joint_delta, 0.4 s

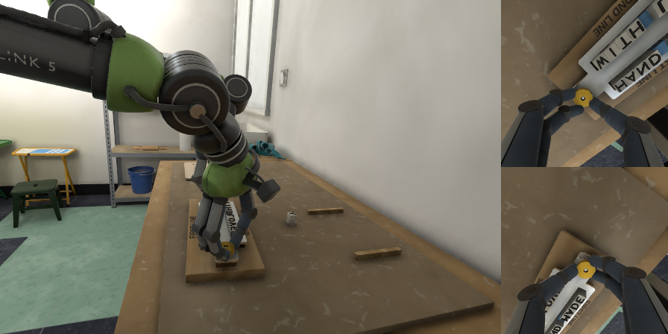R joints -8 -8 88 23 -45 144, 452 -134 858, -1 0 -100, -83 -55 0, 15, tips 0 -17 144, 12 14 146, -12 16 146. L joints -11 11 66 29 -103 48, 459 97 858, 2 0 -100, -79 -61 -2, 11, tips 0 15 144, 12 -20 146, -12 -7 144. Torso joints 814. Base. Camera 379 -473 1080, 28 92 -27, 96 -27 7

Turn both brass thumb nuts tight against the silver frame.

R500501496502500499485t500528486i500479491m500475487 L491510490476474452489t500475488i500534483m500510495 B500500500
